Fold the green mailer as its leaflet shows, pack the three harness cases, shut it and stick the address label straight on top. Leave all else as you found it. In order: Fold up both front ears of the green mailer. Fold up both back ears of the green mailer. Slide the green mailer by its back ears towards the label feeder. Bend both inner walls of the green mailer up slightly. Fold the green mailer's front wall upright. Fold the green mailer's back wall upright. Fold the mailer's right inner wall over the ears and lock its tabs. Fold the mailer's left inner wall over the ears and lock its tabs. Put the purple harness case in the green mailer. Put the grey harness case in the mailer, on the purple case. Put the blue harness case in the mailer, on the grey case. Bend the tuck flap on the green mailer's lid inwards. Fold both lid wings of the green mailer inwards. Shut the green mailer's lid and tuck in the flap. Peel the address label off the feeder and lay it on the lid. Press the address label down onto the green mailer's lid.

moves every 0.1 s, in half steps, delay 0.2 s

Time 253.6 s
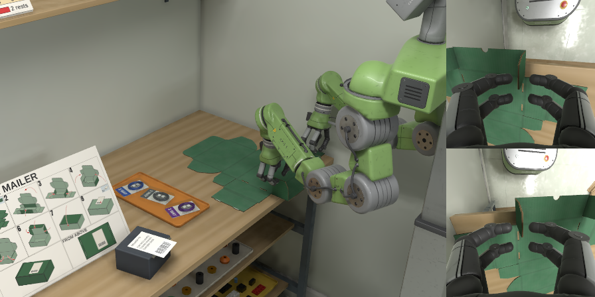C528 R585746725485597482439476424024t518480631i518520631m482520631r482480631e637702671 L546746675515597519439525425024t518520631i518480631m482480630r482520631e575705598

R436510582510500495500 L406508541
R431514578511500494500 L407512543
R433518574511500497500 L410518545
R434526570511500497500 L416526545
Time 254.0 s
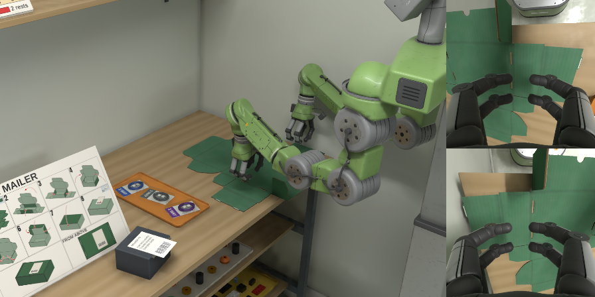C528 R573748745490598485438482424024t518480631i518520631m482520631r482480631e625699689 L524747683517597518439524425024t518520631i518480631m482480630r482520631e562701609

R440540559 L428540543
R448550545 L442550537
R466538526507500501500 L466538523
R482518511 L486518509
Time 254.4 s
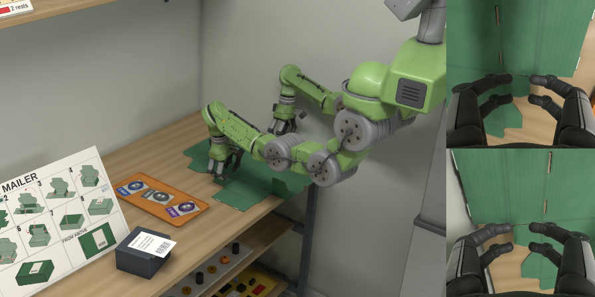C528 R560756760493599488438487423024t518480631i518520631m482520631r482480631e612693703 L506755693517597518439524425024t518520631i518480631m482480630r482520631e548694622

L497506500
hold
hold
hold
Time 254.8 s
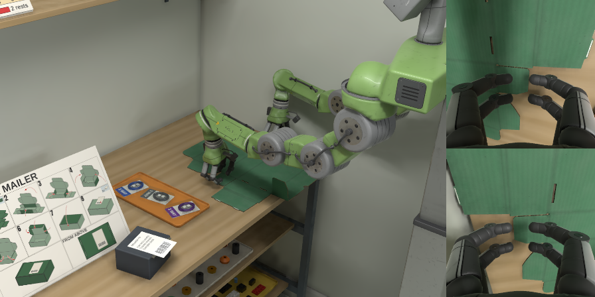C528 R556760763493599491438488422024t518480631i518520631m482520631r482480631e608690707 L502759695516597518439524425024t518520631i518480631m482480630r482520631e543691625

hold
hold
hold
L503498497
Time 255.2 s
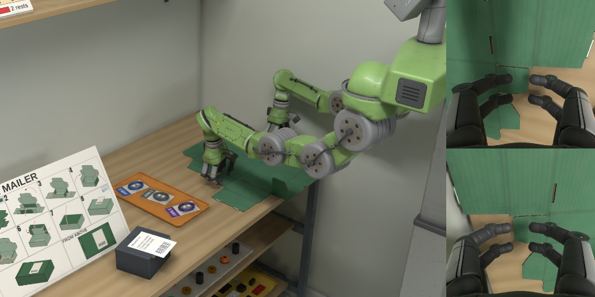C528 R556760763493599491438489422024t518480631i518520631m482520631r482480631e608690707 L502759696515597519439524425024t518520631i518480631m482480630r482520631e544691625

R501498496
hold
hold
R501514496 L501516499500498500500
R503530497 L503530497
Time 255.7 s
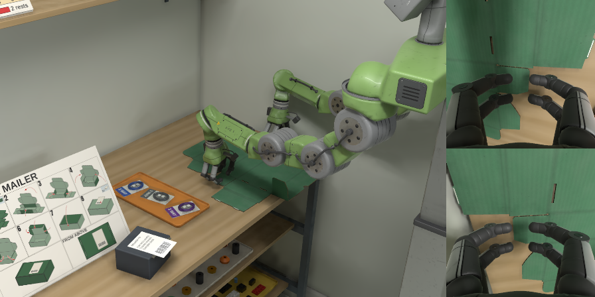C528 R556760763493599491438489422024t518480631i518520631m482520631r482480631e608690706 L503759696515597519439524425024t518520631i518480631m482480630r482520631e544691625

R503528497499502499500 L504528498
R500516494 L504516501
R494504489497500503500 L509506505
R494498483495500506500 L512500508
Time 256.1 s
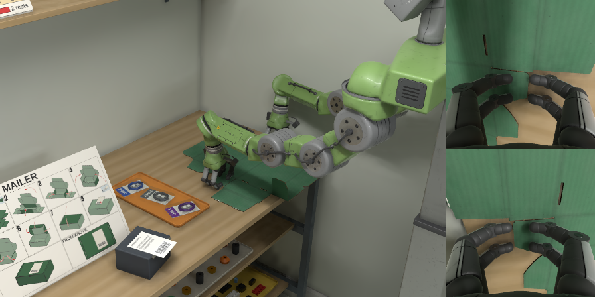C528 R556765762493599490437488423024t518480631i518520631m482520631r482480631e607691707 L503765696515597519440524424024t518520631i518480631m482480630r482520631e543692626

R497492486496500504500 L509494505t500499500
R497488489r500503499 L507488504r500498500
R494484492499500501500t500504498r500504498 L506484503t500496499r500496499
R495480490t500505498r500505498 L506480503t500495498
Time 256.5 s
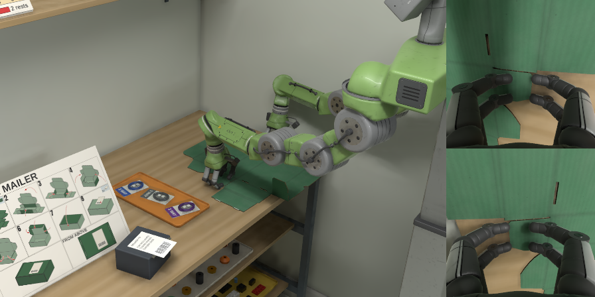C528 R555765761491599488438485423028t518477632i518520631m482520631r482477632e607691707 L504765697515597518440524424027t518523632i518480631m482480630r482523632e544692627

R495476487497500503500t500506497r500506497 L509476505t500494498r500495498
R494474486t500507497r500506497 L510472507t500493497r500494498
R491474483496500504500r500507497 L513472509t500492497
R488474481493500505500t500507497r500507497 L515474513r500493498
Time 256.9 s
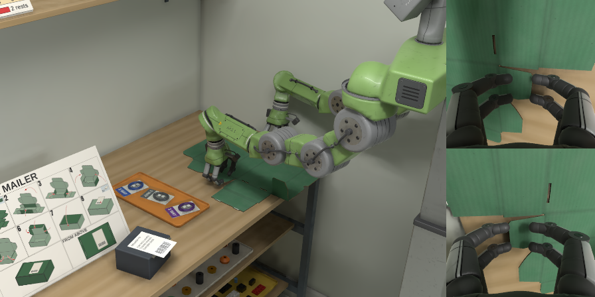C528 R555760761490599487438484423027t518477632i518520631m482520631r482477632e608690707 L504760698515597518440523424028t518524632i518480631m482480630r482523632e544691627

R486476479493500505500t500507498 L518476516t500493498
R483480477492498506500 L519478518t500493498
R485484475r500504500 L519484518t500495499
R485488475494500503500 L519488518t500497500
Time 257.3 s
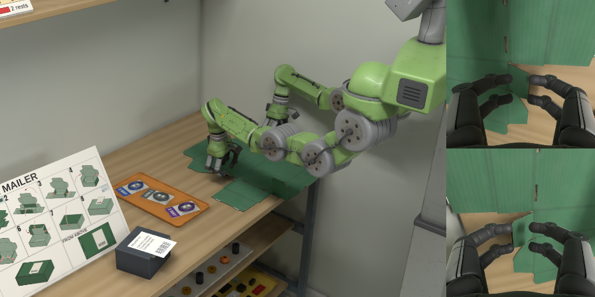C528 R553754758487598484438480424023t518482629i518520631m482520631r482482629e608688707 L506754700514597519439524424022t518518629i518480631m482480630r482518629e545689628

R486490477t500501502r500501502 L518492516t500499501r500501502
R486494477t500499502r500499502 L518494516t500501502r500502502
R486496471502500504500t500498503r500498503 L523496516503500503500t500502502r500504503
R484500464505500507500t500497503r500497503 L529500518506500505500t500503503r500505503
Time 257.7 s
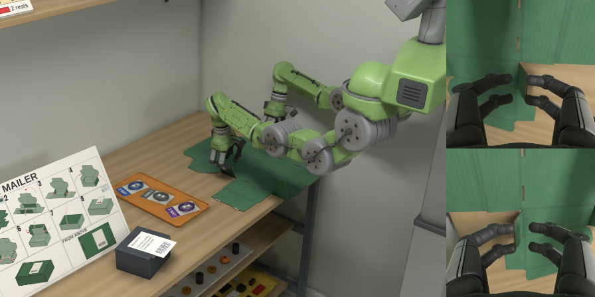C528 R550750754485597482439476424019t518485628i518520631m482520631r482485628e607687705 L509750704515597519440524424019t518515628i518480631m482480630r482515628e546687630

R483506463t500496503r500496503 L531506520504500504500t500504503r500505503
R483514465t500495504r500495503 L529514521t500504504r500505503
R480526466t500494504r500495503 L527526524t500505504r500505503
R480536466t500493505r500494503 L527536527t500506505r500506503
